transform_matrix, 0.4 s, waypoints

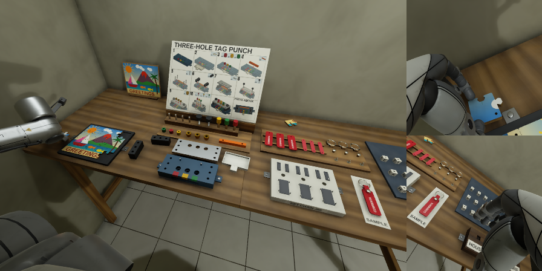R 479 -427 1050, 0 0 -100, 99 14 0, 104, tips 9 -10 133, 25 112 135, 7 113 135, -11 113 131. L 336 824 878, 25 6 -97, 23 -97 0, 21, tips 15 -24 122, 18 -74 124, 7 -48 68, -11 -46 60. Base. Head 28 42. Camera 126 40 1384, 66 35 -67, 47 -88 0
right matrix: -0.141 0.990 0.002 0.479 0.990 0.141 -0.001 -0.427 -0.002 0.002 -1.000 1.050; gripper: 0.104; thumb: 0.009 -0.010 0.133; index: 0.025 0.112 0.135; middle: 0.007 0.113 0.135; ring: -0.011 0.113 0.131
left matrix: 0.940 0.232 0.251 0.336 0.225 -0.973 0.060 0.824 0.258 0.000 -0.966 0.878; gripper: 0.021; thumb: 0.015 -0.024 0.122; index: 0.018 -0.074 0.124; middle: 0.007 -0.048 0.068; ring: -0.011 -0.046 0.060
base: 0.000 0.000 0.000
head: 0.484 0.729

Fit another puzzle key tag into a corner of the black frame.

right matrix: -0.142 0.990 0.005 0.479 0.990 0.142 -0.002 -0.427 -0.003 0.004 -1.000 1.049
left matrix: 0.888 -0.385 0.252 0.357 -0.371 -0.923 -0.102 0.796 0.272 -0.003 -0.962 0.878; gripper: 0.005; thumb: 0.016 -0.034 0.120; index: 0.019 -0.064 0.120; ring: -0.011 -0.046 0.061
base: 0.000 0.000 0.001
head: 0.481 0.730
